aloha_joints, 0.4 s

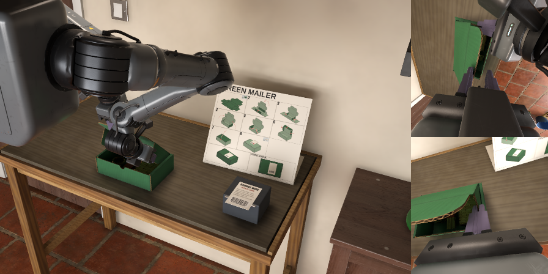R joints 73 20 -126 112 -53 -76 -1, 414 -99 134, 72 -1 -69, -4 -100 -3, 2. L joints 93 6 -113 110 -71 -18 103, 384 -5 231, 23 0 -97, -97 1 -23, 30. Torso joints 573. Base. Camera -579 -740 927, 78 35 -52, 42 -91 2
[1.622, 0.098, -1.967, 1.926, -1.236, -0.311, 1.805, 0.32, 1.271, 0.342, -2.198, 1.953, -0.926, -1.329, -0.011, 0.02, 0.573, 0.000, 0.000, 0.000]

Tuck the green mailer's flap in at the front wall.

[1.621, 0.099, -1.967, 1.926, -1.235, -0.311, 1.804, 0.32, 1.282, 0.337, -2.213, 1.955, -0.912, -1.322, -0.008, 0.45, 0.573, 0.000, 0.000, 0.000]
